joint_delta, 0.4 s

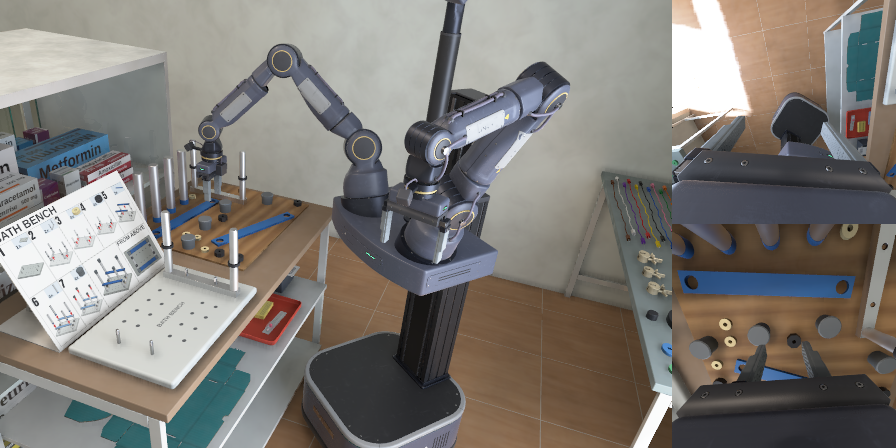R joints 28 37 -12 87 -13 45 22, 433 -489 831, 0 0 -100, -77 -63 0, 50. L joints -9 -11 -19 112 -24 76 21, 299 347 1066, 0 0 -100, 43 -90 0, 110. Torso joints 503. Base. Camera 955 1071 1618, -48 -74 -47, -86 50 8

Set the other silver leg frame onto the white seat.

R625541520367534560365500 B500500500
